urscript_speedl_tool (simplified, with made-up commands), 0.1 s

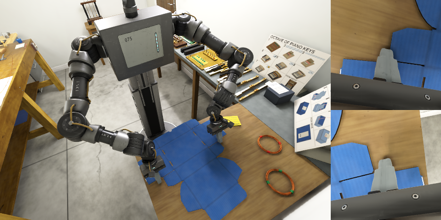R -113 797 269, 20 91 -36, -88 1 -47, 0. L 236 795 478, 19 91 -37, -88 -1 -47, 0. Base. Camera 1632, -7 73 68, 99 10 0

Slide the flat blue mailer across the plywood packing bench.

right: speedl(in_tool([-0.005, 0.002, 0.006, -0.03, -0.01, -0.02]), a=5)
right: rq_move(255)
left: speedl(in_tool([0.000, 0.000, 0.000, 0.00, 0.00, 0.00]), a=5)
left: rq_move(255)
set_base([0.000, 0.000, 0.00])
